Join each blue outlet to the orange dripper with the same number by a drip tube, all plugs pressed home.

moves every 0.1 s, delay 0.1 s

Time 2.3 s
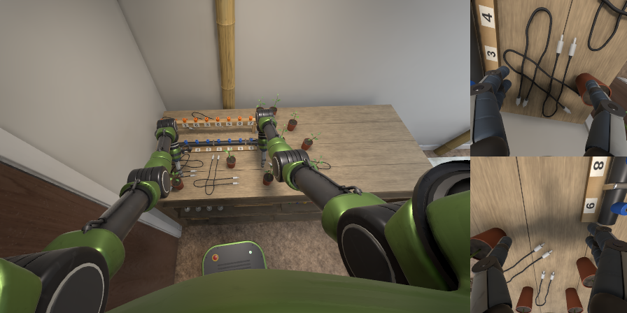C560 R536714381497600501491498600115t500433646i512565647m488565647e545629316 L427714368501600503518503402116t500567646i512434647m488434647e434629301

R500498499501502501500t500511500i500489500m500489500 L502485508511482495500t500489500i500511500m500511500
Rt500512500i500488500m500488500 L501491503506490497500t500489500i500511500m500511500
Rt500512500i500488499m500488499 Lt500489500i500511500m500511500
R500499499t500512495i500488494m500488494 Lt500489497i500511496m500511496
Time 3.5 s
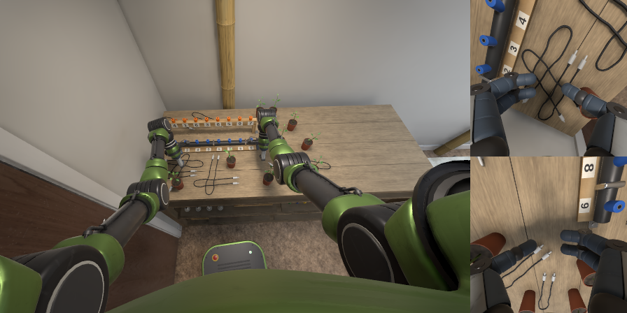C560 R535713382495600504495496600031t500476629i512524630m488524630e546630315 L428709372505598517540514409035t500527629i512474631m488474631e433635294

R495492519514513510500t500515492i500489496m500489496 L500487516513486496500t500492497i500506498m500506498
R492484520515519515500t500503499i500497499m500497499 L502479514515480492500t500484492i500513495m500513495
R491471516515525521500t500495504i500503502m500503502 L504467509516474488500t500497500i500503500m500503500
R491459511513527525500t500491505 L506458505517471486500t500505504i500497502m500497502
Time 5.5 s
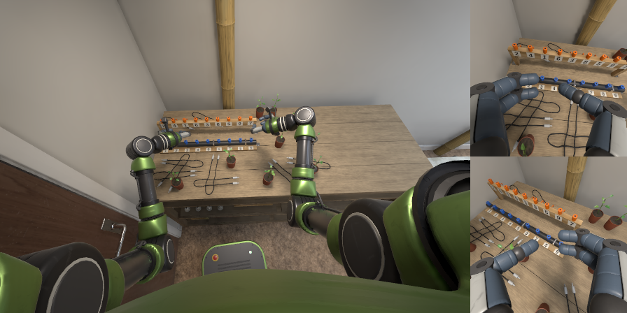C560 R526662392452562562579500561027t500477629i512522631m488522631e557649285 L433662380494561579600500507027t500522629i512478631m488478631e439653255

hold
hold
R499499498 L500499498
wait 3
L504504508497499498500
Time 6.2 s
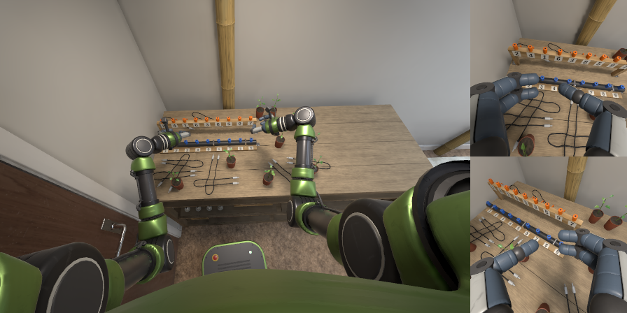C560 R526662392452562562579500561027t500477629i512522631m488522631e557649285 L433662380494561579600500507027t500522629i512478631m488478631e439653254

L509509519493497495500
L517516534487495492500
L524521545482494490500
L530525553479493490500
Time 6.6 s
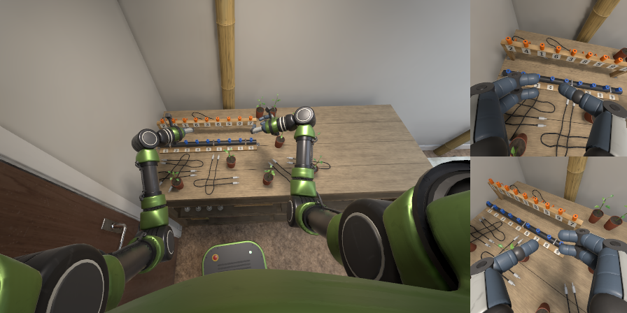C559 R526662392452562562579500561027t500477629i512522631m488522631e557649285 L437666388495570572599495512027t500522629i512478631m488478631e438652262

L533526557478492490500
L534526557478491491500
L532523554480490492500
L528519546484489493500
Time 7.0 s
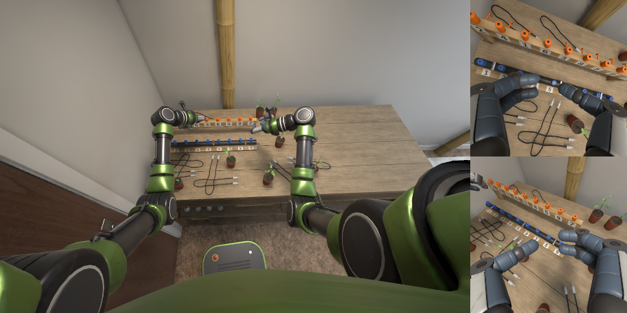C560 R526662392452562562579500561027t500477629i512522631m488522631e557649284 L448677407498587550596488524027t500522629i512478631m488478631e439642286

L524515538487489494500
R500499498 L519512528491490495500
L516509521493491496500
L511506513495492497500
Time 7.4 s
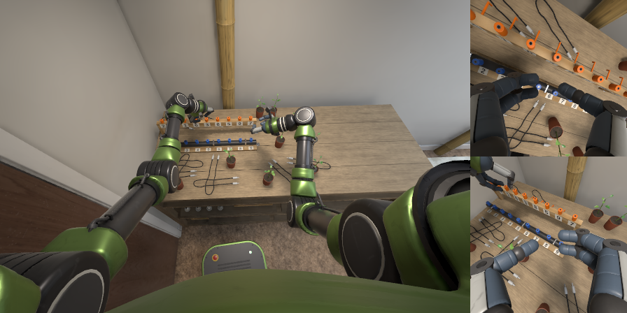C560 R526662391452562562579500561027t500477629i512522631m488522631e556649284 L457683421499594535591486538027t500522629i512478631m488478631e442625306

L508503508496494498500
L505501503498496499500
hold
hold
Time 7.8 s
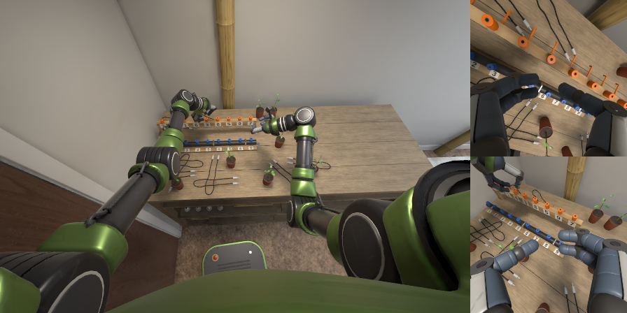C560 R526662391452562562579500561027t500477629i512522631m488522631e556649284 L460684424499595531588486545027t500522629i512478631m488478631e444617313

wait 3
L499498498
L499498497
hold
hold
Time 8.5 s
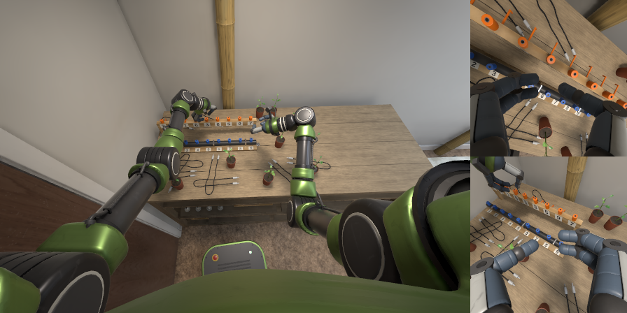C560 R526662391452562562579500561027t500477629i512522631m488522631e556649284 L460684424499595531588486545027t500522629i512478631m488478631e444617313

hold
R494490492501499502500 L501495499t500497500i500504500m500504500
R487480484501497504500 L504491499t500494497i500505498m500505498
R477467472502493506500 L508486500t500497500i500503500m500503500
R470457462503490508500 L511483499500501500500t500493497i500506498m500506498
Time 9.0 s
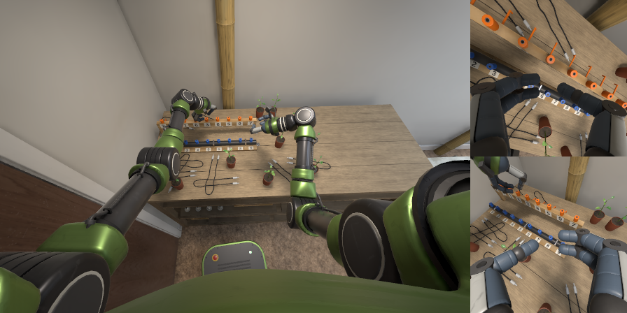C560 R524659389450560562578501562027t500477629i512522631m488522631e556650283 L460683424499595531588486546022t500520629i512481630m488481630e444617313

R466449454504488509500 L513480499t500501502i500500501m500500501
R465446450504487509500 L514478500
R465444449504486509500 L513478500t500503502
R465444448504485508500 L513478500
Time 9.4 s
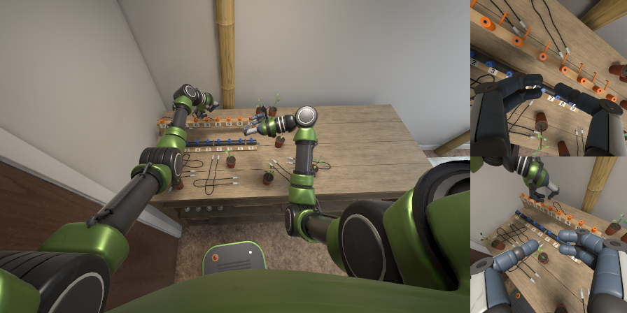C560 R513643375437552557569505572027t500477629i512522631m488522631e554651278 L464677425499595531588486545017t500518629i512483630m488483630e446617313

R465443448504484508500 L513478500
R465443448504484507500 L514478500
R465443448504483507500 L514478500
R465443448505483506500 L513477501
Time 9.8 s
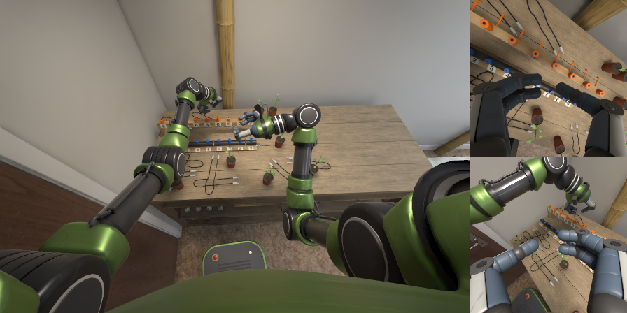C560 R500623357423543547555507583027t500477629i512522631m488522631e552652276 L469670425499595531588486545019t500519630i512482631m488482631e448617313

R466443448505482505500 L513478500
R466444449505482504500 L514478500
R469448452504483504500 L513480500
R472453455504484504500 L511481500
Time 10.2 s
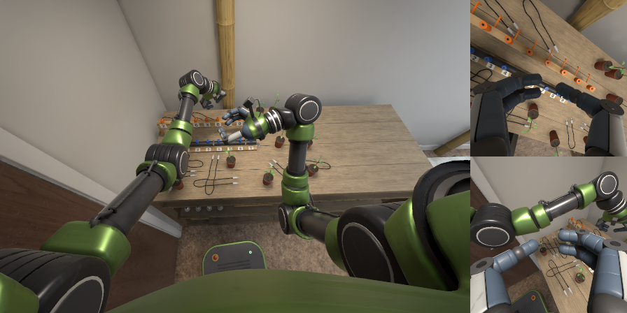C560 R488603339413536532536505593027t500477629i512522631m488522631e549650283 L474662426499595531588486545019t500519630i512482631m488482631e450615314

R477460460504486503500 L510483499
R481467465503488502500 L509485499500499500500
R486474472502491501500 L507489499
R490481478502493501500 L505492499
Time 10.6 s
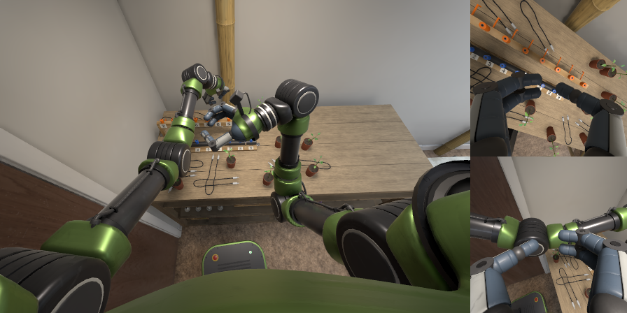C560 R479588324407532518520501598027t500477629i512522631m488522631e543646291 L478656426499595531588486545019t500519630i512482631m488482631e453613315

R494489487 L502495498
R497495493
R499498497500499501500
hold
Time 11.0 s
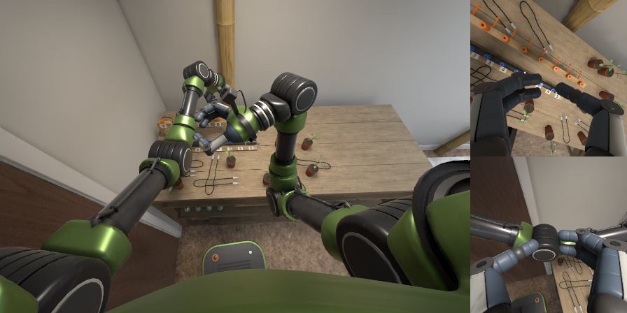C560 R476583319406531513514499599027t500477629i512522631m488522631e540644295 L479654426499595531588486546019t500519630i512482631m488482631e453613315

hold
hold
B500500496
B501501489
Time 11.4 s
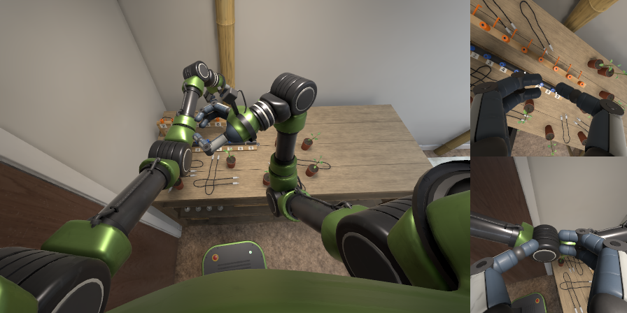C560 R476583319406531512513500599027t500477629i512522631m488522631e540644294 L479654426499595531588486546019t500519630i512482631m488482631e453613315

B501502480
B502503471
B502504463
B502505456
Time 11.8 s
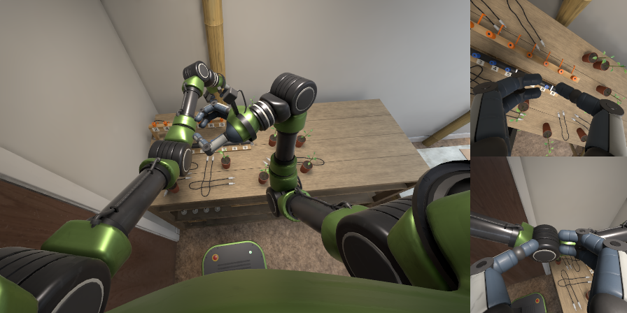C560 R476583319406531513513500599027t500477629i512522631m488522631e540644295 L479654427499595531588486546019t500519630i512482631m488482631e452613315

B503505450
B504506443
B504506437
B504507431
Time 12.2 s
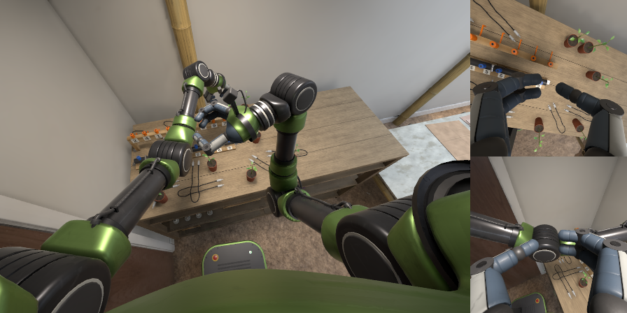C560 R476583319406531513513500599027t500477629i512522631m488522631e539644295 L479654426499595531588486546019t500519630i512482631m488482631e452613314

B504507427
B504508423
B505508421
B505508418
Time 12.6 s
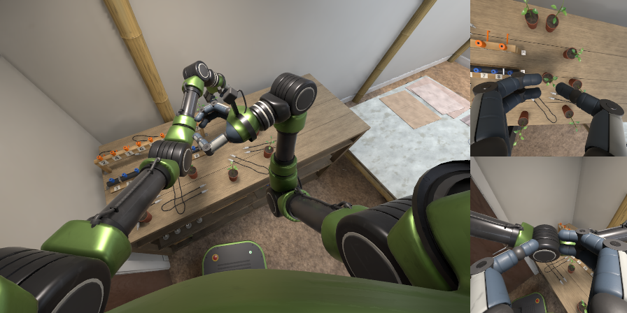C560 R476583319406531512513500599027t500477629i512522631m488522631e539644295 L479654426499595531588486546019t500519630i512482631m488482631e451613314

B505508417
B505508416
B505508417
B505508418
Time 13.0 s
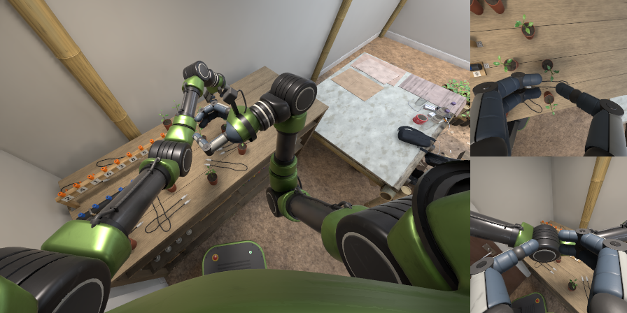C560 R476583319406531512513500599027t500477629i512522631m488522631e539644295 L479654426499595531588486546019t500519630i512482631m488482631e451613314

B505508420
B505508423
B504508427
B504507432
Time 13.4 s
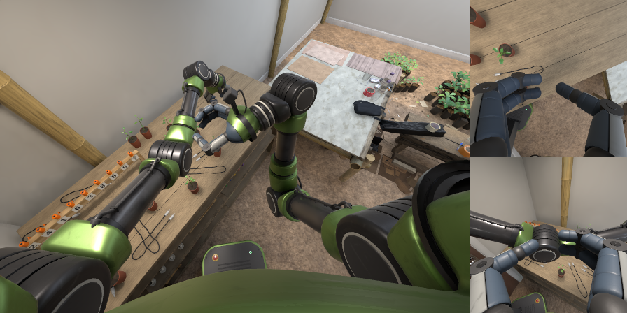C560 R476583319406531512513500599027t500477629i512522631m488522631e539644295 L479654426499595531588486546019t500519630i512482631m488482631e451613314

B504506437
B504506442
B503505449
B502504456
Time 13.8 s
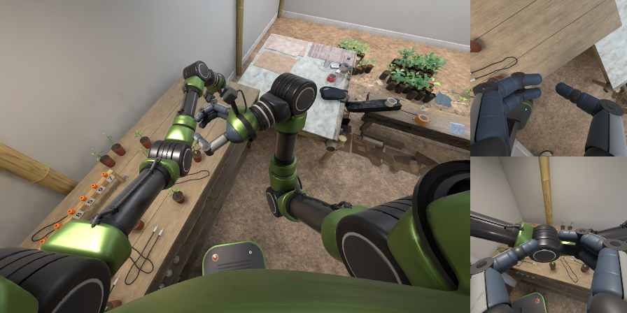C560 R476583319406531513513500599027t500477629i512522631m488522631e539644295 L479654426499595531588486546019t500519630i512482631m488482631e452613314

B502503464
B502503471
B501503480
B500502488
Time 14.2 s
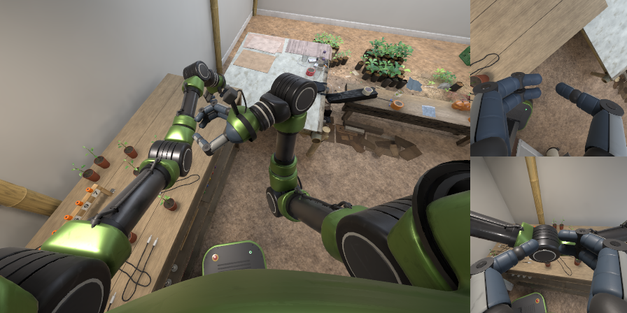C560 R476583319406531513513500599027t500477629i512522631m488522631e540644295 L479654426499595531588486546019t500519630i512482631m488482631e452613315

hold
hold
hold
hold
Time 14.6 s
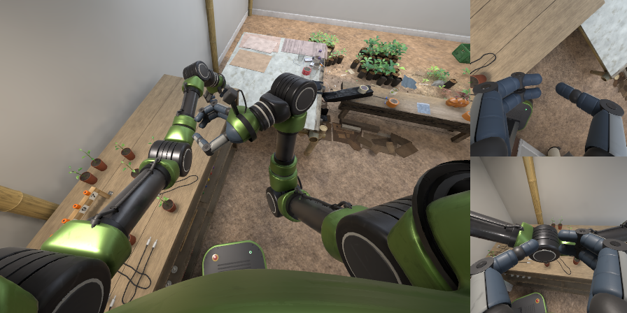C560 R476583319406531513513500599027t500477629i512522631m488522631e541644294 L479654426499595531588486546019t500519630i512482631m488482631e453613315

hold
R500501499 L500501498
R500506498e500506501 L500505498e500503502
R500512498e500512501 L500511498e500510502
R500519498e500519502 L500518498e500517502
R499524499e500524500 L499523499e500521502
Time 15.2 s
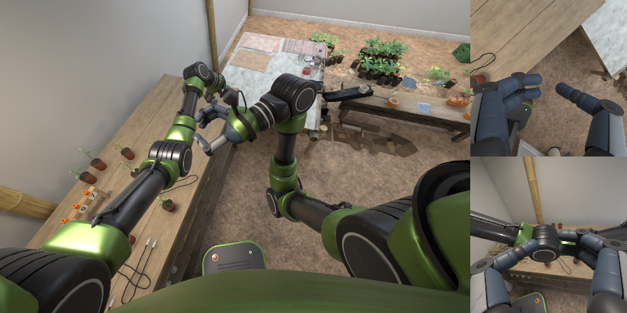C560 R476583319406531513513500599027t500477629i512522631m488522631e541644294 L479654426499595531588486546019t500519630i512482631m488482631e453613315

R499529499e501528497 L499529499e500523502
R500531499e501529495 L499531499e500524501
R500529498e501527497 L500529498e500524501
R500526498e501526499 L500526498e500523502
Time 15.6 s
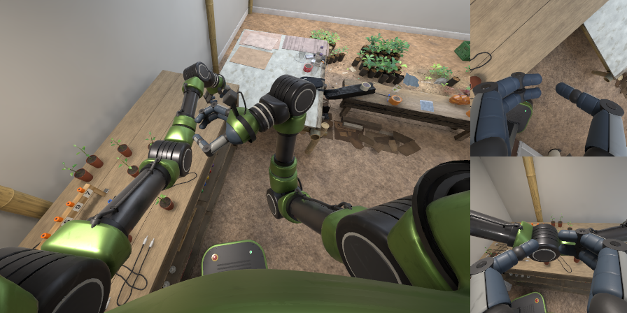C560 R476584319406531513513500599027t500477629i512522631m488522631e541645293 L479656426499595531588486546019t500519630i512482631m488482631e453613315

R500525498e500525500 L500524498e500522502
R500524498e500524502 L500523498e500522502
R500524499e500525501 L500523499e500522502
R500523499e499524503 L500523499e500522502
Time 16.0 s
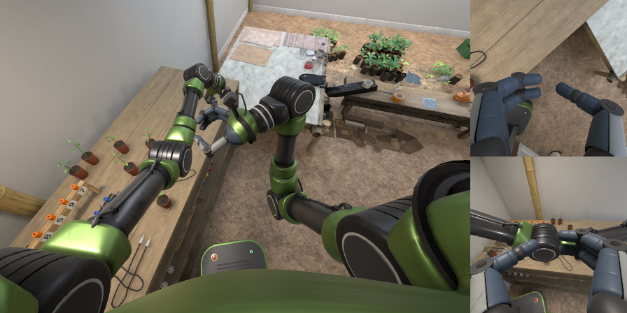C560 R476585319406531513513500599027t500477629i512522631m488522631e541645292 L479656426499595531588486546019t500519630i512482631m488482631e453613315

R500524499e500525502 L500523499e500522502
R499525498e500525501 L500524498e500523502
R499525498e500525501 L500524498e500523502
R500526498e500526500 L500525498e500523501
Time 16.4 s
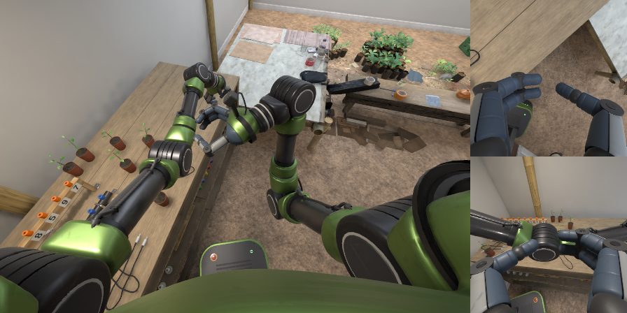C560 R476585319406531513513500599027t500477629i512522631m488522631e541645293 L479656427499595531588486546019t500519630i512482631m488482631e453613315

R500524498e500525501 L499524498e500523502
R500524499e500525501 L499524498e500523502
R500524499e500524502 L499524499e500522502
R500525499e500525501 L500525499e500523502
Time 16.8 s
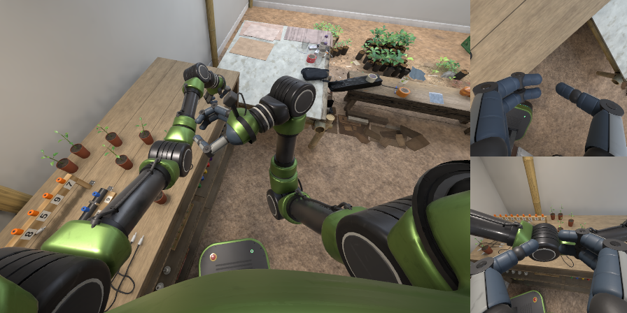C560 R476585319406531513513500599027t500477629i512522631m488522631e541645293 L479656426499595531588486546019t500519630i512482631m488482631e453613315

R500524499e499525502 L500523499e500523502
R500519499e498522506 L500518498e500523502
R499513498e498516507 L500512498e500517502
hold
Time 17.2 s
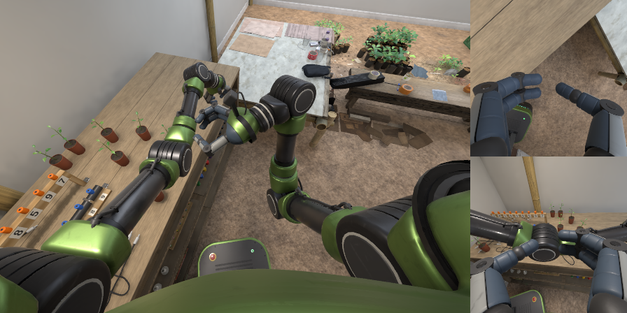C560 R476584319406531513513500599027t500477629i512522631m488522631e541644294 L479655427499595531588486546019t500519630i512482631m488482631e453613315

hold
R500500498
hold
hold
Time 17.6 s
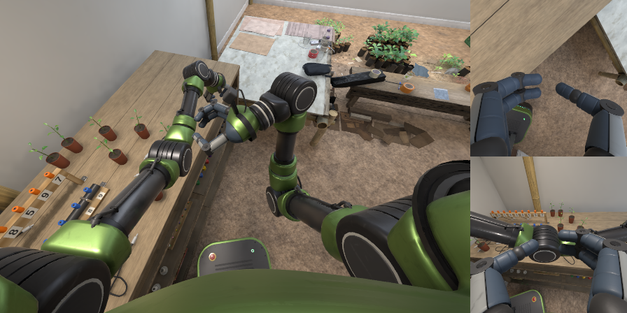C560 R476583319406531512513500599027t500477629i512522631m488522631e540644295 L479654426499595531588486546019t500519630i512482631m488482631e453613315

hold
L490503494504503503500
L480505488509508508500
L465505477516513514500
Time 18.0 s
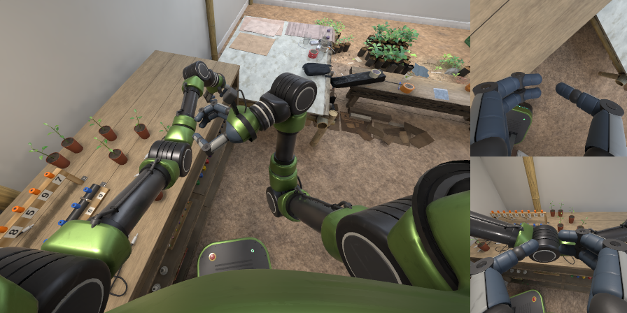C560 R476583319406531513513500599027t500477629i512522631m488522631e540644294 L479654426498595532588487545019t500519630i512482631m488482631e453614315

L455500469520516519500
L447493459523518524500
L444484454524519527500
L445476449523518530500
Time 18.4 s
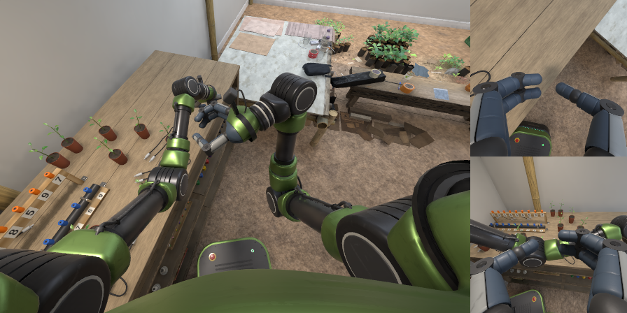C560 R476583319406531512513500599027t500477629i512522631m488522631e541644295 L464654417487584553596498526019t500519630i512482631m488482631e448632300

L447469448522517531500
L450463447520515533500
L453458447518514534500
L455454447516512535500
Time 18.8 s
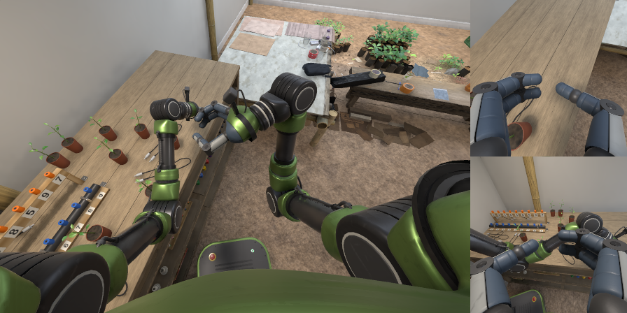C560 R476583319406531512513500599027t500477629i512522631m488522631e541644295 L445644400475558578595529509019t500519630i512482631m488482631e443646279

L456452448514511537500
L456450450512509539500
L456450453510508540500
L455451457506506541500
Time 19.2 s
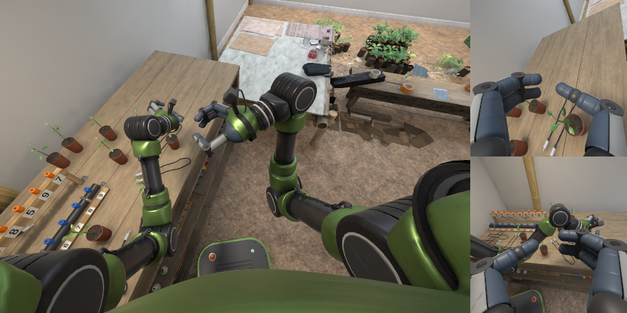C560 R476583319406531512513500599027t500477629i512522631m488522631e541644295 L429627383469529590575566505019t500519630i512482631m488482631e440652263

L454454462503504542500
L451457467499502543500
L448460471495500543500
L444464475491498542500
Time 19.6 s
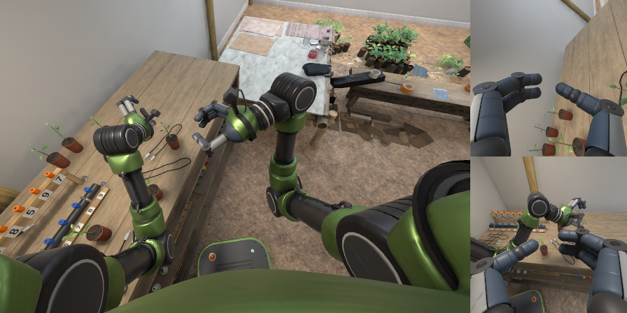C559 R476583319406531512513500599027t500477629i512522631m488522631e541644295 L412610369466507594534594505019t500519630i512482631m488482631e438653259

L440468478487496540500
L435472481482495538500
L430476482478494536500
L425480483473493532500
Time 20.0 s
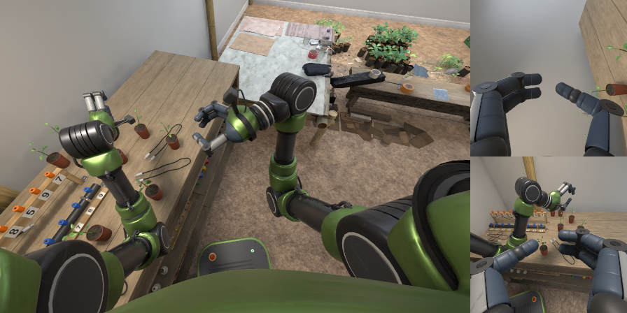C559 R476583319406531513513500599027t500477629i512522631m488522631e541644295 L392598361462502592485599491019t500519630i512482631m488482631e433651265

L422484482470492529500
L421487480467492524500
L421490477466492519500
L421493474464493514500
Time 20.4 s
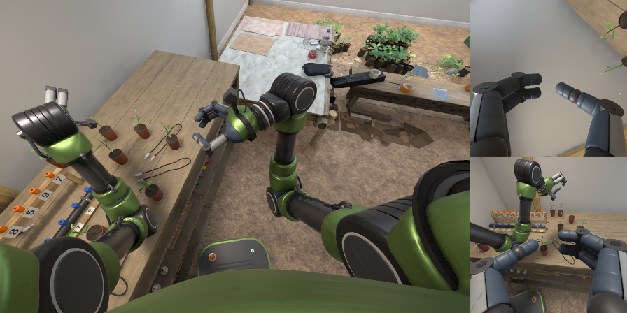C560 R476583319406531513513500599027t500477629i512522631m488522631e541644295 L365593355452517586454578458019t500519630i512482631m488482631e421644276

L421497471462494510500
L423502468461496505500
L426508464460498501500
L430515460460501497500
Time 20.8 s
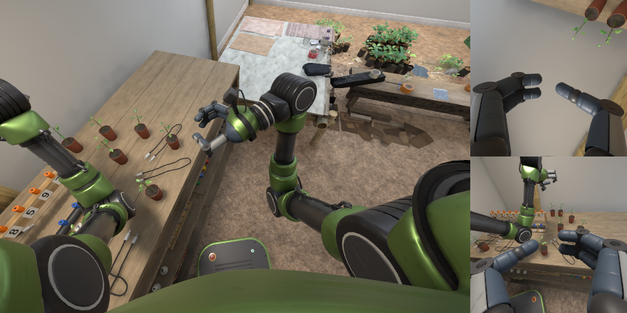C560 R476583319406531513513500599027t500477629i512522631m488522631e541644295 L337593345443545569448545427019t500519630i512482631m488482631e406634284

L434521457461504493500
L439529454463507489500
L445535452464509486500
L451542450467510483500
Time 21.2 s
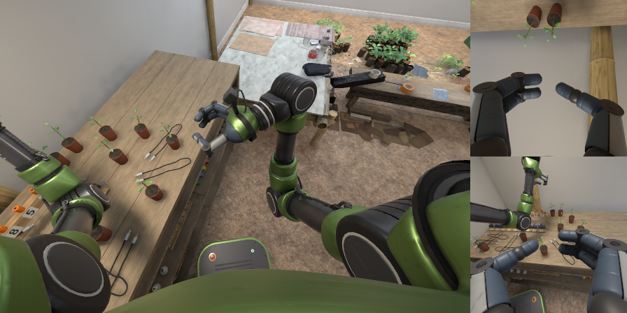C560 R476583319406531513513500599027t500477629i512522631m488522631e541644295 L314602330450576542446510417019t500519630i512482631m488482631e392624285

L457547449469512482500
L464551449473513480500
L470555449476514479500
L477558450480515479500
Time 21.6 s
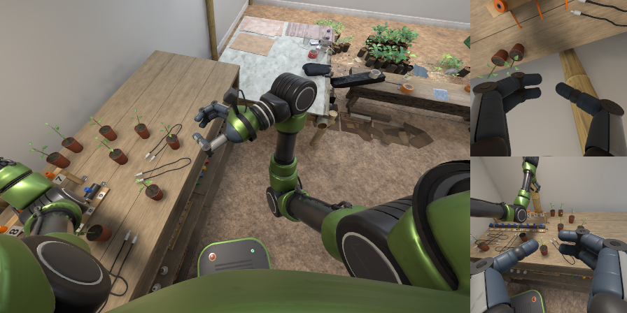C560 R476583319406531513513500599027t500477629i512522631m488522631e541644295 L298619312473595513434492425019t500519630i512482631m488482631e382619279

L482561451483515479500
L488563453487514479500
L493564455489513480500
L499562461492512483500
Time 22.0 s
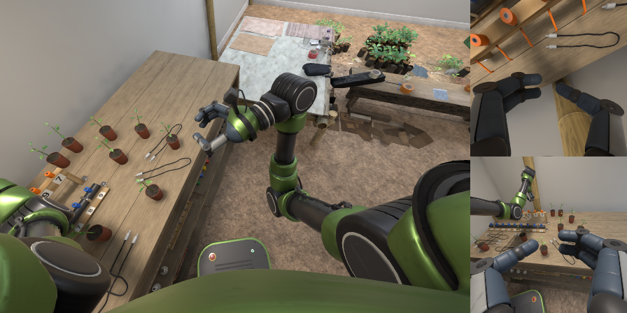C560 R476583319406531513513500599027t500477629i512522631m488522631e541644295 L291641295500600493420496440019t500519630i512482631m488482631e376617272

L502559468495510486500
L504552478498507490500
L504545486499504493500
L504536493
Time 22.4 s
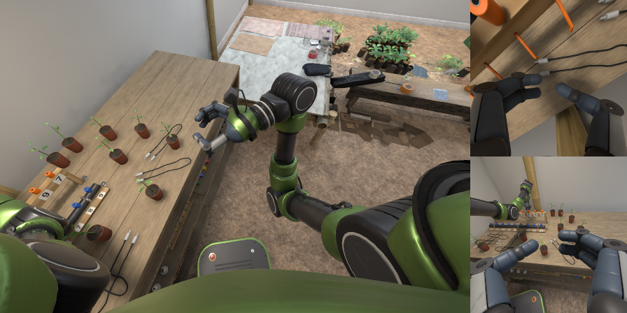C559 R476583319406531513513500599027t500477629i512522631m488522631e542644295 L291662283518597484414508450019t500519630i512482631m488482631e375618267

L502527497
L502516499
L501506499
hold
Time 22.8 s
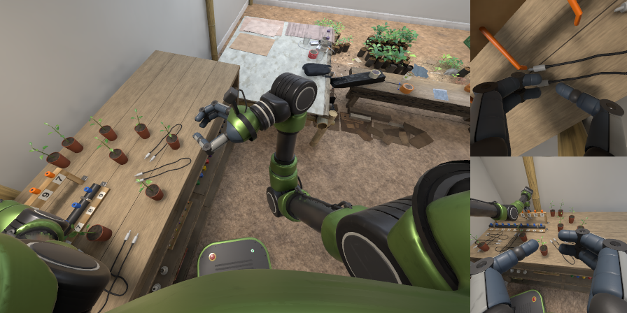C559 R476583319406531513513500599027t500477629i512522631m488522631e541644295 L291673281521596483413511452019t500519630i512482631m488482631e375619266

hold
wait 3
R503500500 L503499500
L503499501
hold
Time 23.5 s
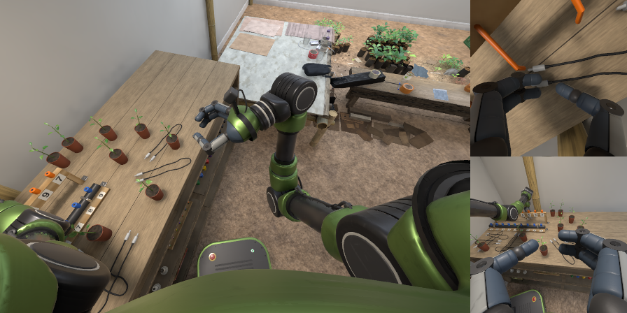C559 R477583319406531513513500599027t500477629i512522631m488522631e542644295 L291674281521596484413510452019t500519630i512482631m488482631e375620266

hold
hold
L501508499
L500517499
L500524499
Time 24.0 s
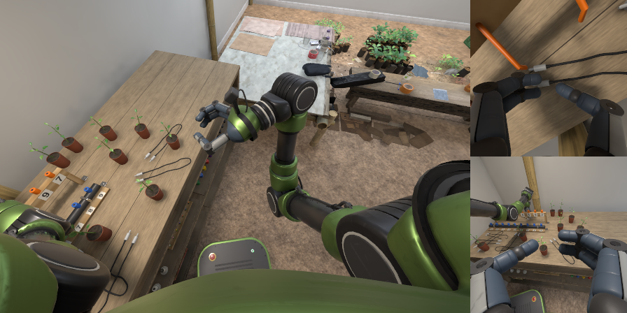C559 R477583319406531513513500599027t500477629i512522631m488522631e542644295 L292675281521596484413510452019t500519630i512482631m488482631e376620266

L500524500500500501500
L501520500
L500514498
L494508492
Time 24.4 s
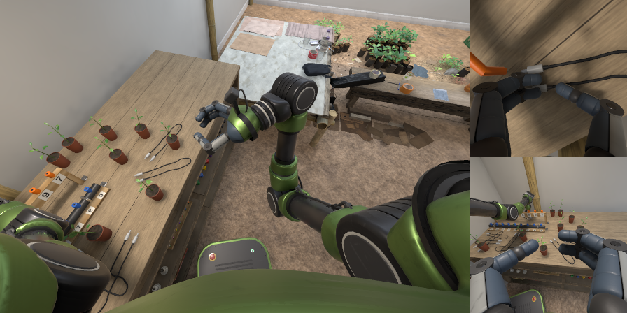C559 R477583319406531513513500599027t500477629i512522631m488522631e542644295 L291683282520596484413510452019t500519630i512482631m488483630e375619266

L488507484
L482506479m500499503
L482506479m500499504
L488505484
